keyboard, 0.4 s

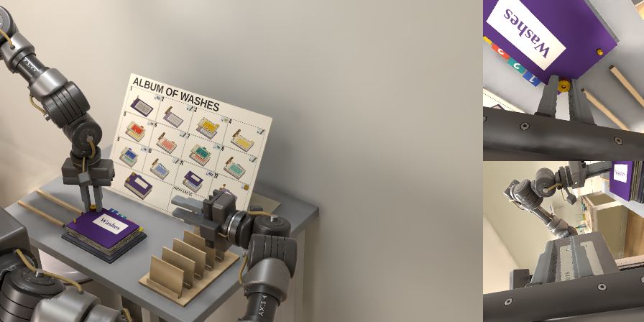R -141 924 1256, -86 0 50, 0 100 0, 20. L -371 1087 1489, 0 100 0, -99 0 10, 16. Camera 1136, -1 54 84, 100 2 0

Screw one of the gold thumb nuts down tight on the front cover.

L> e28 z15
